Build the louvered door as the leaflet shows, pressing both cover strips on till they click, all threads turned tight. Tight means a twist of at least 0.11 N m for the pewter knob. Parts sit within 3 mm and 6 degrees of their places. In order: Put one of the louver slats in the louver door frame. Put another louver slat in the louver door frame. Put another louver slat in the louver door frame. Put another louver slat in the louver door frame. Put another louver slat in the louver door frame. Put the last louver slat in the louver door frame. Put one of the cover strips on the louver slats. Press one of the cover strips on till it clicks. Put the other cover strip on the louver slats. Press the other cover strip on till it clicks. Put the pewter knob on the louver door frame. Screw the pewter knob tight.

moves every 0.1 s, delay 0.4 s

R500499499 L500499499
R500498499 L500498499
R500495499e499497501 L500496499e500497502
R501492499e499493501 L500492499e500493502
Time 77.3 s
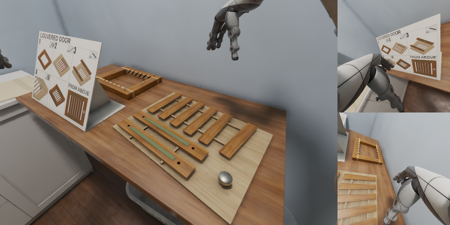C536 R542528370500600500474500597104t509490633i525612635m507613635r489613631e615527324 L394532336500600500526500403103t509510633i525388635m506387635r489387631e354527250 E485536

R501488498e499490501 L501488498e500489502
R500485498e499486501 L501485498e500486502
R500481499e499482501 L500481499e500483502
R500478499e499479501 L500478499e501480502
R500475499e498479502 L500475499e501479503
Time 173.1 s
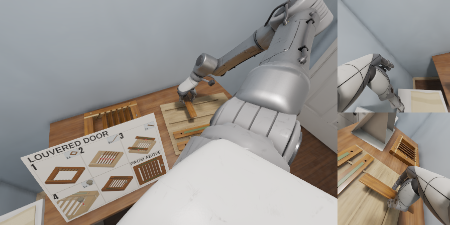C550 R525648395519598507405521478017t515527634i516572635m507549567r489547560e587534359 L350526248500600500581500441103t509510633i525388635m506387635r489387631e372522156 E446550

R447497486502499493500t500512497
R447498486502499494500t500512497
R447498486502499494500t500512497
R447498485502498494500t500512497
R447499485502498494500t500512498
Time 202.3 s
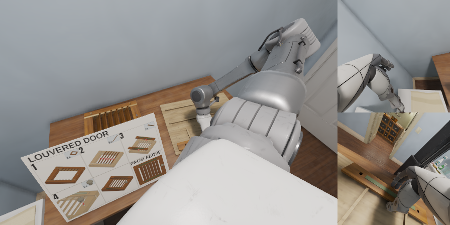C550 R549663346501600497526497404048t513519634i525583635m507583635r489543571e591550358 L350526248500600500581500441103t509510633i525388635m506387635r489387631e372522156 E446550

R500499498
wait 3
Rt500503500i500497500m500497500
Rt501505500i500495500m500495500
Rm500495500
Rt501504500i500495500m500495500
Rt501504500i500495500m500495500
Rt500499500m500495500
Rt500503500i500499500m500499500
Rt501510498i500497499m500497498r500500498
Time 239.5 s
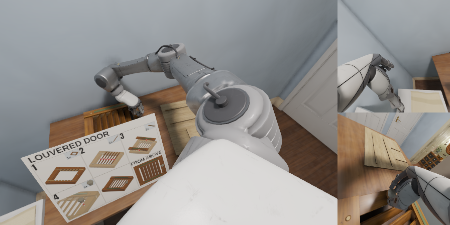C550 R458654382500600500592500460023t515531634i526570635m506570635r489547560e508573373 L350527247500600500581500441103t509510633i525388635m506387635r489387631e373522155 E446550

R501499498500498500500t500500501i500499500m500499500
R501499498500496500500t500499500i500501500m500501500
R501499499500493500500
R501499499500487500500t500500499i500501500m500502500
R501499499500480500500t500499500i500501500m500502500
R501499499500469500500t499495500i500505500m500505500r500500501
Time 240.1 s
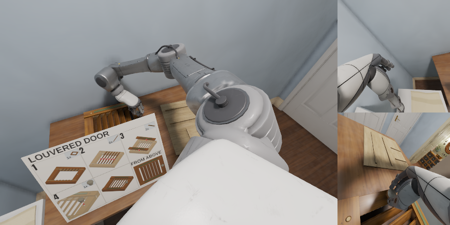C550 R458654382500600500592500461024t515530634i526570635m506570635r489547560e508573373 L350527247500600500581500441103t509510633i525388635m506387635r489387631e373522155 E446550

R501499499500456500500t499493500i500507500m500507500r500498505
R501499499500449500500t499495500r500497507
R501498499501446500500r500497507
R501498499501446500500r500499506
R501499500500446500500r500500504
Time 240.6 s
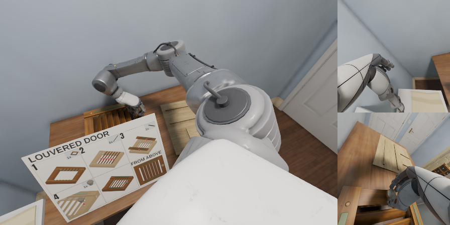C550 R458654382500600500599500485028t515528634i526572635m506572635r489547560e507570374 L350527247500600500581500441103t509510633i525388635m506387635r489387631e373522155 E446550

R501499500500446500500m501500500r500500503
R502499499500447500500
R502499499500447500500
R501499500500446501500
R501499500500446501500
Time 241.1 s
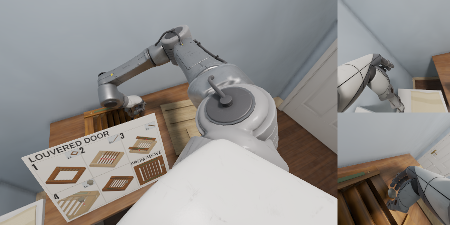C550 R458654382500600500561500580040t514522634i526579635m506579635r489543569e513559378 L350527247500600500581500441103t509510633i525388635m506387635r489387631e373522155 E446550

R502498500499447501500e531478500
R502498500499453501500
R501498500499464501500
R500498501500477501500
R500499501499490502500
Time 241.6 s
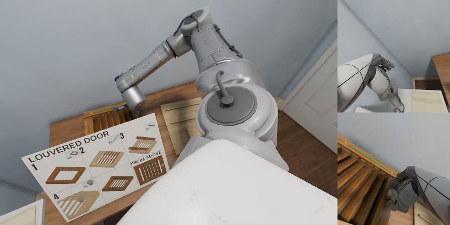C550 R458655382501600501464500593040t514522634i526579635m507579635r489543571e530548380 L350527247500600500581500441103t509510633i525388635m506387635r489387631e373522155 E446550

hold
hold
R501499500500501500500
hold
R500499499
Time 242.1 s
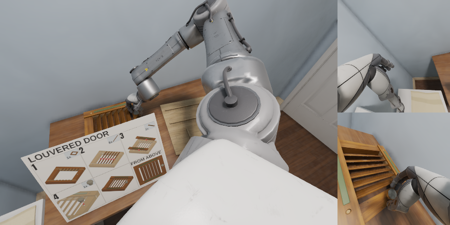C550 R458654382500600501418500558040t514522634i526579635m507579635r489543571e538541379 L350527247500600500581500441103t509510633i525388635m506387635r489387631e373522155 E446550

Rt501504500i500496500m500497500
Rt501505500i500495500m500495500
Rt501505500i500495500
Rt501504500i500495500m500495500
Rt501504500i500495500m500495500
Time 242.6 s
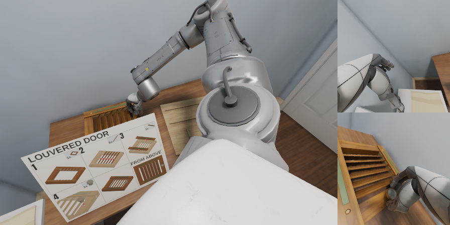C550 R458654382500600500419500558040t514522634i526579635m507579635r489543571e538541379 L350526247500600500581500441103t509510633i525388635m506387635r489387631e373522155 E446550

Rt501504500i500495500m500495500
Rt500501500i500495500m500495500
Rt500502499i499499499m500499499
R501499499t500507499i499497499m499497499r500500499
Rt501512497i499496498m499496498r500500497
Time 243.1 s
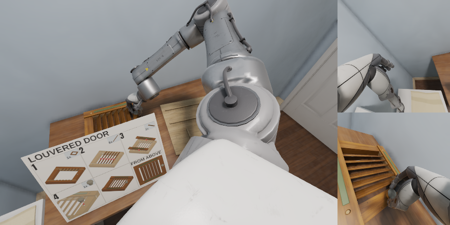C550 R458654382500600500419500559026t515529634i526571636m507571635r489543571e538541379 L350526247500600500581500441103t509510633i525388635m506387635r489387631e373522155 E446550

R501499499500505500500t501512497i499495499m499495498
R501499499500515500500t501512497i499494499m500494498r500500497
R501499499500528500500t501511497r500500497
R500499499500539500500t500511497i499493498r500500497e479516502
R500500499501546500500t500511497r500500497
R500499499501549499500t500511497r500501497
R501499498500550499500t500512497r500501497
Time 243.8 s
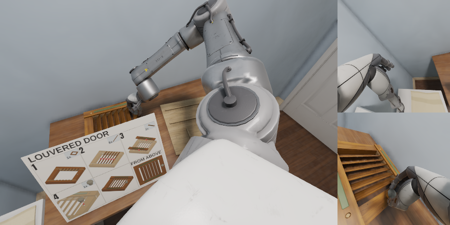C550 R458654382500600500425500566023t515530634i526570635m506570635r489543568e538542379 L350526247500600500581500441103t509510633i525388635m506387635r489387631e373522155 E446550

R501500498500549499500t500512497r500501497
R501499498500548499500t500512497r500501498
R501499498500549499500t500512497
R501500498500550499500t500512497r500502499
R500500499500549499500t500512497
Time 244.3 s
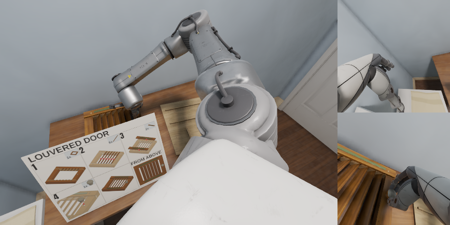C550 R458654382499600500499500600023t515530634i526569635m507569635r489544563e525552379 L350526247500600500581500441103t509510633i525388635m506387635r489387631e373522155 E446550

R500499499500548500500t500512497
R501499499500548500500t500511497
R501500499500548500500t500511497
R501500498500548500500t500511497e489511495
R501499499500543500500t500511497
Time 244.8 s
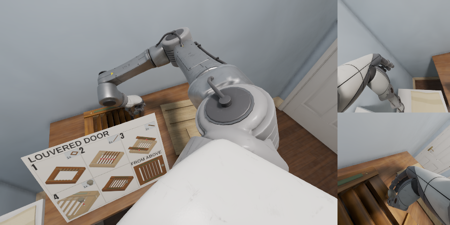C550 R458654382500600500579500561023t515530634i526569635m507569635r489546561e512563377 L350526247500600500581500441103t509510633i525388635m506387635r489387631e373522155 E446550

R500499499500533500500t500512497e496506497
R501499499500521501500t500511497
R501499499500509501500t499511497
Rt499511497
Rt499512498i499494499
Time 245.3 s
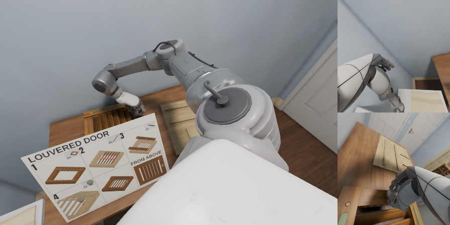C550 R458654382501600500598499478023t515530634i526569635m507569635r489547560e507570374 L350526247500600500581500441103t509510633i525388635m506387635r489387631e373522155 E446550

Rt499512497
R500499499500499500500t500506499i499497499m500498499
R501500498500498500500t500500499i500500499m500499500
R501500498500496500500t500499500m500501500
R501499499500493500500t500499500i500501500
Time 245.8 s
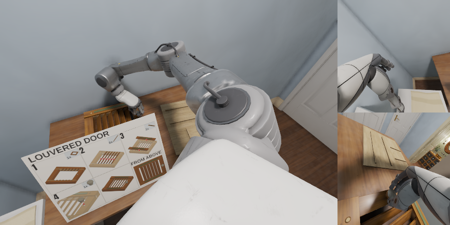C550 R458654382500600500591500459023t515530634i526569635m507569635r489547560e508571374 L350527247500600500581500441103t509510633i525388635m506387635r489387631e373522155 E446550

R501499499500487500500t500499500m500502500
R501499499500480500500i500501500
R501499499500469500500t499495500i500505500m500505500
R501499500501456500500t499494500i500507500m500508500r500498505
R501499499501449500500t499496500r500499506
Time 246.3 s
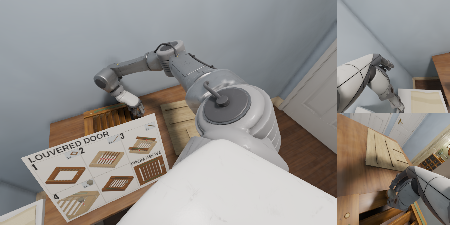C550 R458654382500600500595500468026t515528634i526571635m507570635r489547560e507571374 L350527247500600500581500441103t509510633i525388635m506387635r489387631e373522155 E446550

R501498499500446500500m500504500r500499506
R501498499500446500500r500499506
R501499500500447500500
R501499500500447500500r500499504
R502499499500447500500
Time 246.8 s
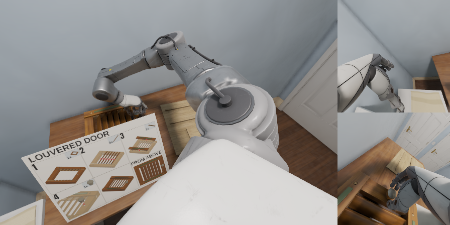C550 R458655382500600500592500540039t514523634i526578635m507579635r489545565e508564375 L350527247500600500581500441103t509510633i525388635m506387635r489387631e373522155 E446550

R502499499500447501500
R501499500500446501500
R501498500500446501500e532478502
R502498500500447501500
R502498500500453501500
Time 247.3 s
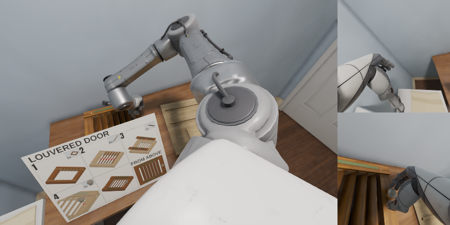C550 R458655382501600500515500599040t514523634i526579635m507579635r489544571e518553379 L350527247500600500581500441103t509510633i525388635m506387635r489387631e373522155 E446550

R501499500499463501500
R501499501499477501500
R501499501499491501500
hold
hold
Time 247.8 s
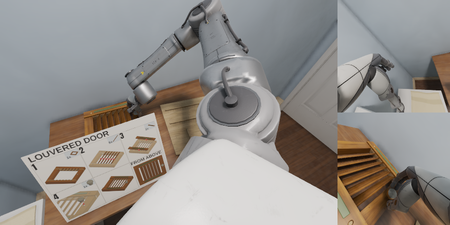C550 R458655381501600501428500569040t514523634i526579635m507579635r489544571e534542379 L350526247500600500581500441103t509510633i525388635m506387635r489387631e373522155 E446550

hold
Rt500503500i500497500m500497500
Rt501505500i500495500m500495500
Rm500495500
Rt501504500i500495500m500495500
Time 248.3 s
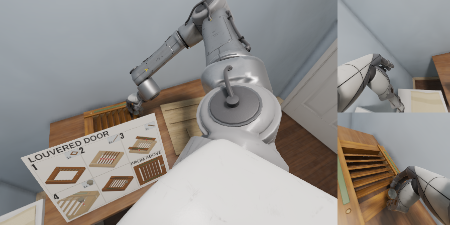C550 R458654382500600500419500559040t514523634i526579635m507579635r489544571e536539379 L350527247500600500581500441103t509510633i525388635m506387635r489387631e373522155 E446550

Rt501503500i500495500m500495500
Rt500503500i500495500m500495500
Rt501503500i500495500m500495500
Rt500501500i499499500m500499500
Rt500505499i499498499m500498499r500500499
Rt501509498i499496499m500496498r500500497
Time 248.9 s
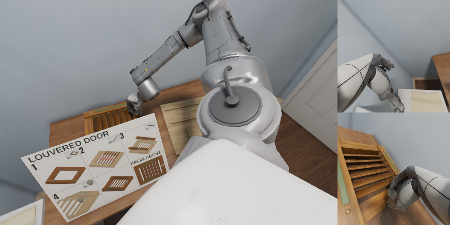C550 R458654382500600500419500559028t515528634i526573635m507573635r489544571e536540379 L350527247500600500581500441103t509510633i525388635m506387635r489387631e373522155 E446550

Rt501511497i499494498m500494497
Rt500510497r500500497
R501499499500505500500t501511498i499493498m500493498r500500497
R501499499500515500500t500510497r500500497
R501499499500527500500t500511498r500500497e487511501
R501500499500539500500t500511498r500500497 Le499500502
R500499499500547500500t500510498r500501497
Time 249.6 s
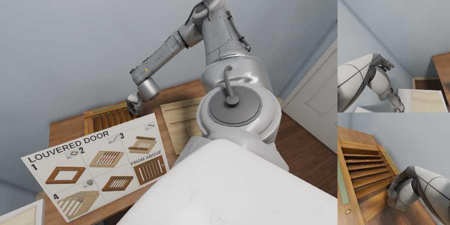C550 R458654382500600500419500559023t515530634i526570635m507570635r489544568e536540379 L350527247500600500581500441103t509510633i525388635m506387635r489387631e373522155 E446550

R501500498501549500500t500511497r500501497
R501500498501549499500t501511497
R501500498500549499500t501511497r500501498
R501500498500550499500t501511497
R501500498500549499500t500511497r500501499
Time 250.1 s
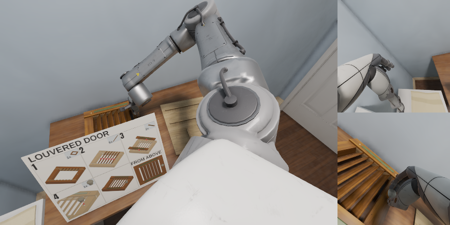C550 R458655382499600499463501593023t515530634i526569635m507570636r489544564e529545380 L350526247500600500581500441103t509510633i525388635m506387635r489387631e373522155 E446550

R501500498500549499500t500511497
R501500498500549500500t500511497
R501500498500549500500t500511498
R501500499500549500500t500511498
R501500499500548500500t500511498
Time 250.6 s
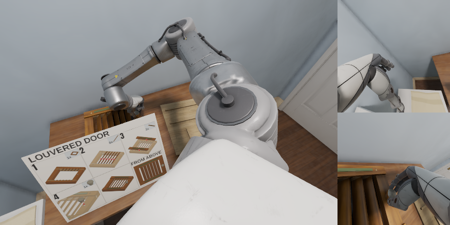C550 R458655382500600500551500586023t515530634i526569635m507570636r489546561e514556378 L350527247500600500581500441103t509510633i525388635m506387635r489387631e373522155 E446550

R501500499499548500500t501511497
R500500499499543500500t501511497
R500500499500533500500t501511497i499495499
R501500499500521501500t500511497
R501500499500509501500t500511497
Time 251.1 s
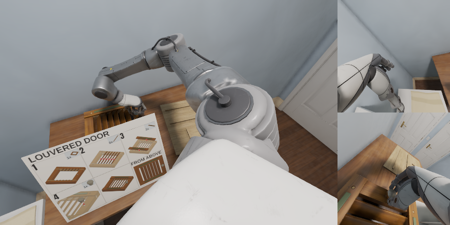C550 R458655382500600501598500520023t515530634i526569635m507570636r489546561e507567375 L350527247500600500581500441103t509510633i525388635m506387635r489387631e373522155 E446550

Rt500511497
Rt501512497
Rt501512497
Rt500506499i499497499m500497499
R501500498500498500500t500499500i500499500m500499500
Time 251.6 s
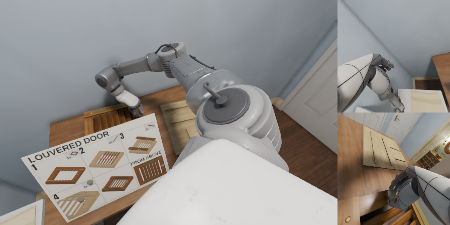C550 R458655381500600500591500459023t515530634i526569635m507570636r489546561e508572374 L350527247500600500581500441103t509510633i525388635m506387635r489387631e373522155 E446550

R501500498500495500500i500501500m500501500
R500500498500492500500
R500499499501487501500t500500499i500502500m500502500
R501499499501480501500t500499500m500502500
R501499499500468500500t499495500i500505500m500505500r500500501
R501499499500456500500t499494501i500508500m500508500r500498505
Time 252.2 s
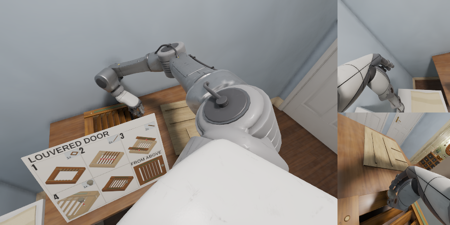C550 R458655381501600500593499463026t515528634i526570636m507570636r489546561e508572374 L350527247500600500581500441103t509510633i525388635m506387635r489387631e373522155 E446550

R501498500500449500500t499495500i499507500r500497507
R501498500500446500500t500498500i499503500r500498507
R501498499501446500500r500499506
R502499499501446500500
R502499499500446500500
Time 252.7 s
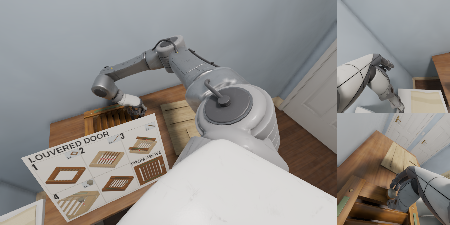C550 R458655381500600500598501520037t514523634i526577636m507577636r489545563e508567375 L350527247500600500581500441103t509510633i525388635m506387635r489387631e373522155 E446550

R501499500500447500500
R501499500500447500500
R501499500500447501500
R501499500500447501500e533477502 Le499500503
R502499500500446501500
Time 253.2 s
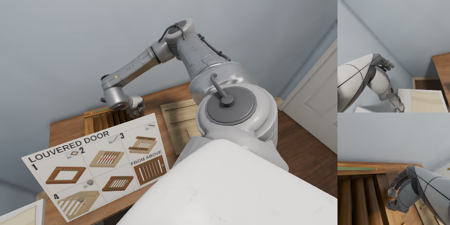C550 R458655381500600500534500594040t514522634i525579636m507579636r489543571e515556378 L350527247500600500581500441103t509510633i525388635m506387635r489387631e373522155 E446550

R502498500499452501500
R501498500499463501500
R501498500499477502500
R500498501499490502500
hold
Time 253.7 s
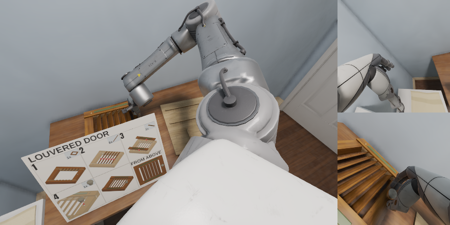C550 R458655381501600501447500585040t514522634i525579636m507579636r489543571e532545380 L350527247500600500581500441103t509510633i525388635m506387635r489387631e373521155 E446550

hold
R501499499500501500500
hold
hold
Rt501504500i500496500m500496500
